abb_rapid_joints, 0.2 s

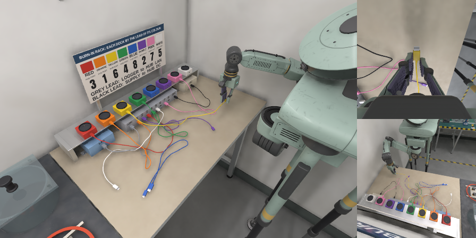R joints 97 106 -67 124 116 -99 123, 531 -183 936, 0 0 -100, -100 1 0, 15. Torso joints 580. Base. Camera 150 638 1582, 49 -56 -67, -76 -66 -1
MoveAbsJ [97.1,105.7,-67.2,124.0,116.1,-99.1,123.0], vmax, fine, tool0;
g_MoveTo 14.8;
Set_torso [580.3];
Set_base [0.0,0.0,0.0];

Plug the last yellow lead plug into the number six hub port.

MoveAbsJ [92.5,105.6,-66.7,122.4,116.1,-100.3,117.3], vmax, fine, tool0;
g_MoveTo 7.6;
